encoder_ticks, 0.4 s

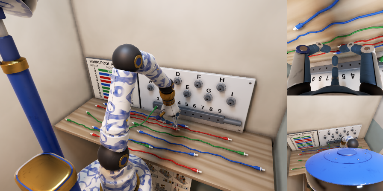R joints 10 16 4 121 -7 34 -44, 474 -56 997, 16 -6 -99, 71 70 7, 27, tips 0 -21 133, 18 10 133, -19 11 133. Torso joints 581. Base. Camera -286 -366 1655, 73 46 -50, 50 -87 -7
2158,2231,2094,3420,1970,2439,1542,27,0,-21,133,18,10,133,-19,11,133,581,0,0,2048

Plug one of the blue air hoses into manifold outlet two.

2231,2219,1996,3480,1989,2398,1643,26,0,-21,133,18,10,133,-19,11,133,581,0,0,2048
